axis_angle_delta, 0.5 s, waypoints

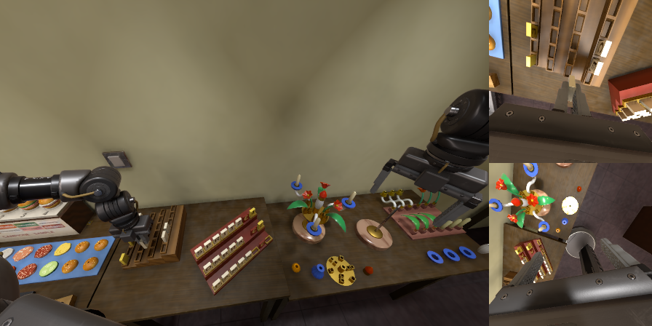R 449 -290 467, 0 0 -100, -59 -80 0, 110. L 338 453 171, 0 0 -100, 36 -93 0, 10. Camera 133 20 775, 76 17 -62, 22 -97 0

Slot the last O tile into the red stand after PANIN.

right position: 0.1 0.0 0.0
left position: 5.1 -17.9 1.3; rotation: 0.00 0.00 -1.00 25.6; gripper: 0.0
